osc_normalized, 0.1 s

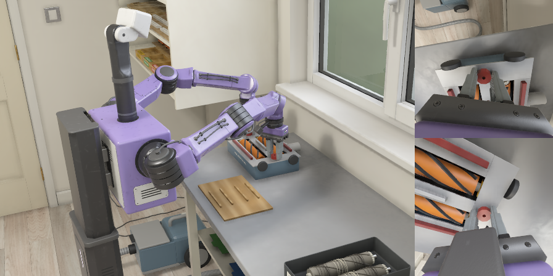R 611 27 80, 0 0 -100, 44 -90 0, 29. L 644 281 80, 0 1 -100, 90 -44 0, 29. Base. Camera -384 -1545 964, 38 84 -40, 90 -44 -6

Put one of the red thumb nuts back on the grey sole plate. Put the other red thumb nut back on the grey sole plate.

[0.000, 0.000, 0.000, 0.000, 0.000, -0.335, 0.52, -0.001, -0.005, -0.001, -0.002, -0.002, -0.342, 0.51, 0.000, 0.000, 0.000]
